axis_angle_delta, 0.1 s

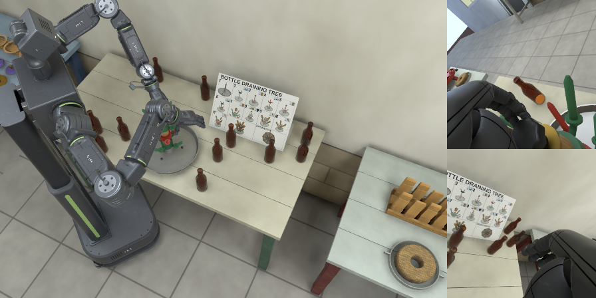R 440 -330 529, 0 0 -100, 100 0 0, 81, tips 13 -10 103, 18 89 104, 3 90 105, -11 90 102, -24 88 86. L 415 -36 310, 0 0 -100, -10 99 0, 32, tips 12 -16 105, 20 -60 105, 5 -60 105, -8 -34 48, -18 -34 44. Base. Camera 157 -1165 1727, 25 48 -84, 88 -47 -1

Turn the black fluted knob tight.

right position: 0.0 -0.1 0.0
left position: -0.1 0.0 0.1; rotation: 0.00 0.01 -1.00 34.5; gripper: 1.7; thumb: 0.2 -2.1 -0.5; index: -0.1 1.0 -0.2; middle: 0.0 0.8 -0.3; ring: -0.1 -0.1 -0.1; little: 0.0 -0.1 -0.1
base: 0.0 0.0 0.0
